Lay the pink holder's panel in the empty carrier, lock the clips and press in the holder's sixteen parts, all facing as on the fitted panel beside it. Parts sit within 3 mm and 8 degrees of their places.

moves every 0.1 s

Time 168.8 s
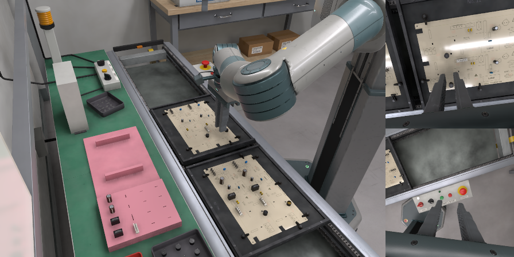C538 R513595575500600500504500600036e556542647 L524661460501600501458499591018e535573379

L461500481499500501500
L468503484
L481503490
hold
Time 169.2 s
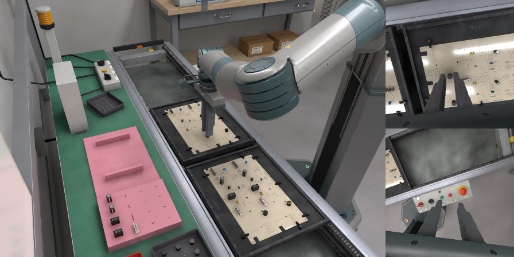C538 R513595575500600500504500600036e556542647 L513662455500600500458500591018e536571377

hold
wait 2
L501502500
L501504500
L501507500e498501503
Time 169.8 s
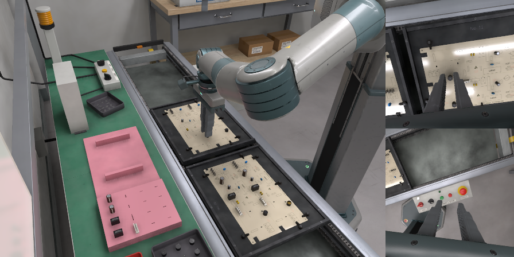C538 R513595575500600500504500600036e556542647 L513663455500600500458500591018e536571377

L501507500
L500506500
L500505500
hold
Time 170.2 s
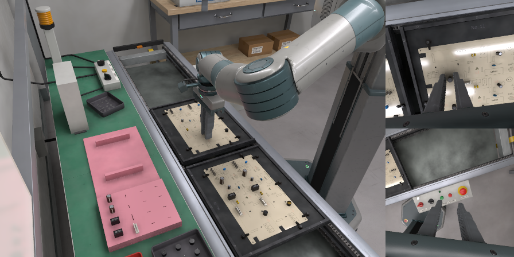C538 R513595575500600500504500600036e556542647 L513665455500600500458500591018e536572378

hold
hold
L501499500500500500491
hold
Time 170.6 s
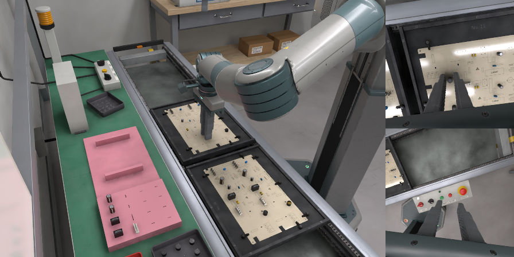C538 R513595575500600500504500600036e556542647 L513666455500600500458500591018e536572378

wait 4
L501500500
L501501500
L501503500
L501503500
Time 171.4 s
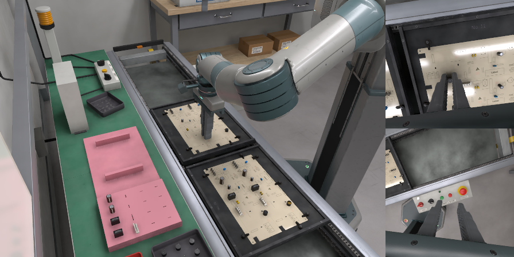C538 R513595575500600500504500600036e556542647 L513666455500600500458500591011e536572378

L501503500
hold
hold
L501502500
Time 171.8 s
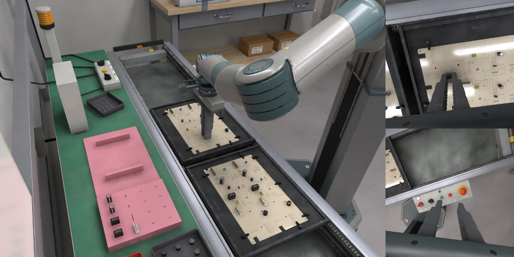C538 R513595575500600500504500600036e556542647 L513666455500600500458500591011e536572378

L501501500501500500507
hold
hold
hold
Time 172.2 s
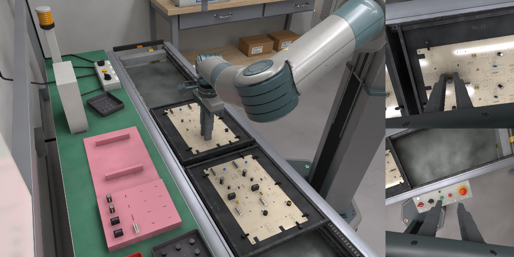C538 R513595575500600500504500600036e556542647 L513666455500600501458499591018e536573378

hold
hold
hold
L501492499
L501484499
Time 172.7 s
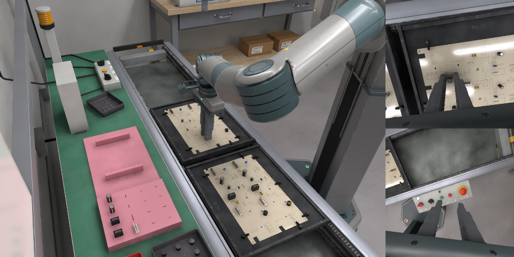C538 R513595575500600500504500600036e556542647 L513666455500600501458499591018e536573377

L498475494500502500500
L495472488500506500500
L489477475499512500500
L484485463499518500500
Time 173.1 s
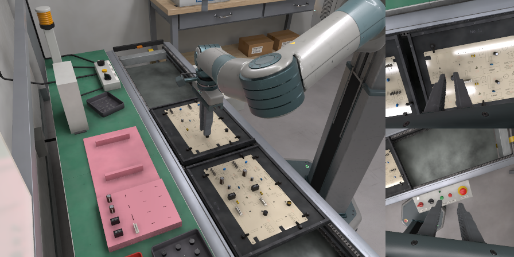C538 R513595575500600500504500600036e556542647 L511658452500600500463499593018e538567374

L481492455500521500500e518484478
L479495451500523500500e520485477
L479495450500523500500e519484479
L478495451500523501500
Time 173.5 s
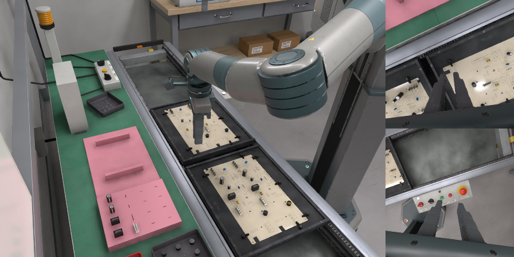C538 R513595575500600500504500600036e556542647 L504656436500600500488500599018e545562366

L478494451500523501500
L479495451500523500500
L478495450500524500500
L478495451500524500500
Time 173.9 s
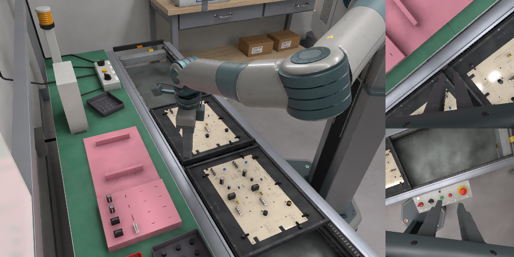C538 R513595575500600500504500600036e556542647 L496654420500600501514499599018e551559360

L478495451499524501500
L478495451499523501500
L479495451499523501500
L478495451500523501500e505495496
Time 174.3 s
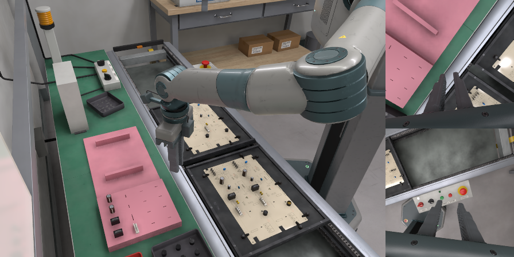C538 R513595575500600500504500600036e556542647 L489653404500600500541500591018e555558357

L479495451500523500500e502494498
L478495451500523500500
L478495452499524500500
L478495452499524501500
